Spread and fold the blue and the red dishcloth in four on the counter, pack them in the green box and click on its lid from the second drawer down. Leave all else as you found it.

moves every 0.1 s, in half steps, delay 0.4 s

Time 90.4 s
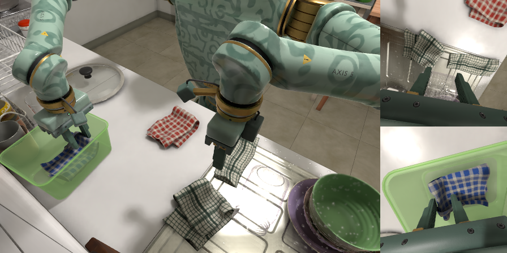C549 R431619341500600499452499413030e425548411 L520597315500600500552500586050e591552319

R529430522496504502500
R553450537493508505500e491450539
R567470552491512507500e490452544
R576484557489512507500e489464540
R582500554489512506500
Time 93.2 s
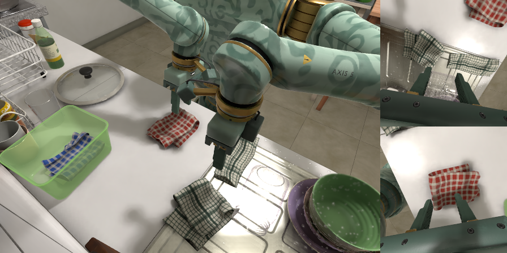C549 R496615367492599488442486420046e441532404 L520597315500600500552500586050e591552319

R507534507
R505528505
R502524502
R500522500500500500492
R498514498
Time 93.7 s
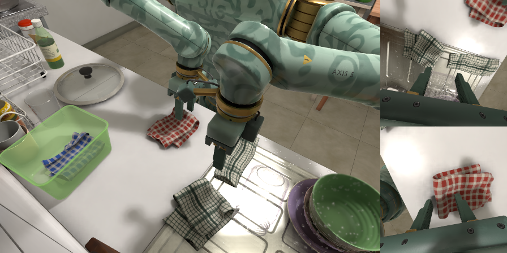C549 R498624369492599488441486421046e442537401 L520597315500600500552500586050e591552319

R498504498500500500491
R498500496
R498500496500500500490
R496500497
R496500497500500500490
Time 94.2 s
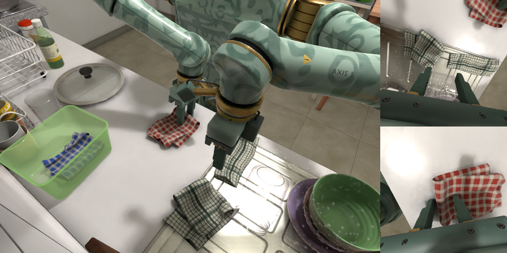C549 R498629369492599489441486421029e443541399 L520597315500600500552500586050e591552319

R498500496
R498502496500500500495
R498502496
R496504497
hold
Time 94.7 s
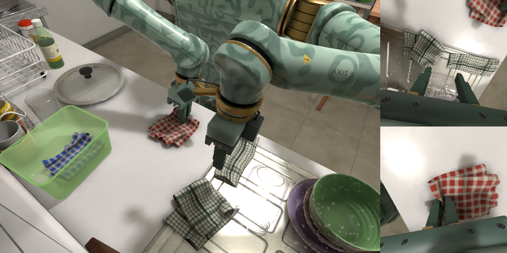C549 R497629368492599489441486421008e443541400 L520597315500600500552500586050e591552319

hold
R500502500
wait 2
R498482498
R496460497
R495440493
R495428493
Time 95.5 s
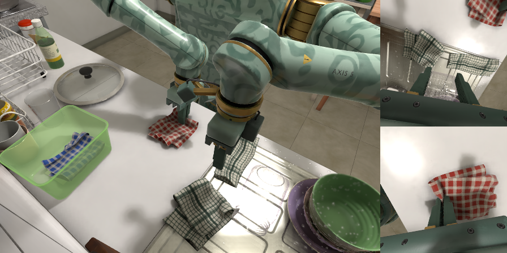C549 R497629367492599489441486420003e442541400 L520597315500600500552500586050e591552319

R495422493
R493422493
R487424494
R477426493
R459430495498496502500
